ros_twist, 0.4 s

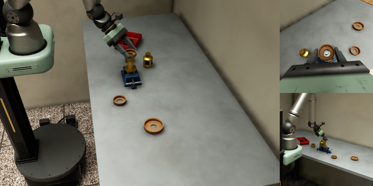R 479 -123 148, 57 -42 -71, -59 -81 1, 55. Camera 306 -1209 833, 15 75 -64, 98 -20 0

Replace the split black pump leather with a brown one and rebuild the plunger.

twist: {linear: {x: -0.001, y: 0.001, z: -0.014}, angular: {x: 0.00, y: 0.00, z: 0.00}}
gripper: {position: 0.054}
